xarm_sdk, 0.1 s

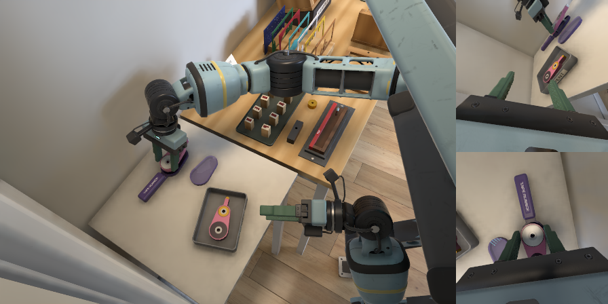R 712 -179 43, 16 26 -95, 87 -49 1, 48. L 428 -18 111, 99 -5 -15, -16 -23 -96, 70. Base. Camera 429 234 774, 13 -52 -84, -99 -9 -10
right.set_servo_cartesian([711.9, -179.2, 43.2, 179.4, -17.6, 60.6])
right.set_gripper_position(369)
left.set_servo_cartesian([428.1, -17.7, 110.7, -98.8, -13.7, -90.7])
left.set_gripper_position(544)
base.move(0.0, 0.0, 0.0)

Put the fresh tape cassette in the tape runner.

right.set_servo_cartesian([712.3, -179.0, 35.3, 179.3, -17.6, 60.6])
right.set_gripper_position(323)
left.set_servo_cartesian([428.1, -17.8, 110.8, -98.8, -13.7, -90.7])
